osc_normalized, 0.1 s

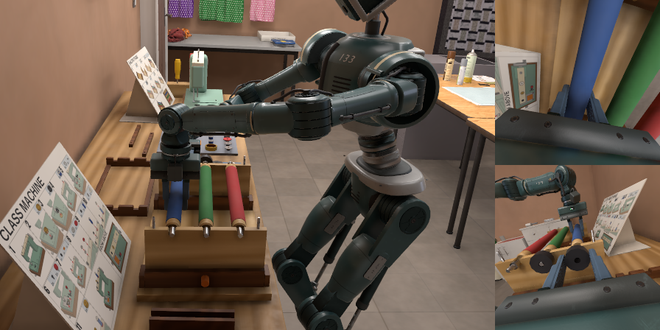R 533 -58 141, 17 99 0, 99 -17 0, 43. L 574 185 126, 0 1 -100, -99 16 0, 31. Base. Camera 700 1243 651, -25 -90 -37, -97 25 5

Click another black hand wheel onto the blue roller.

[0.005, 0.014, -0.001, 0.000, 0.000, 0.000, 0.41, 0.000, 0.000, 0.000, 0.000, 0.000, 0.000, 1.00, 0.000, 0.000, 0.000]
